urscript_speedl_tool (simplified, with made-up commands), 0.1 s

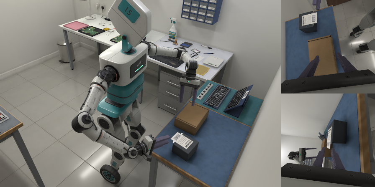R 178 986 840, 82 21 54, -18 98 -11, 28. L 341 934 1131, -5 94 -35, -79 18 59, 78. Base. Camera 1900, 1 61 79, 100 -2 0

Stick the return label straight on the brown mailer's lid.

right: speedl(in_tool([-0.005, 0.002, 0.109, 0.00, 0.00, 0.00]), a=5)
right: rq_move(199)
left: speedl(in_tool([0.000, 0.000, 0.000, 0.00, 0.00, 0.00]), a=5)
left: rq_move(99)
set_base([0.000, 0.000, 0.00])
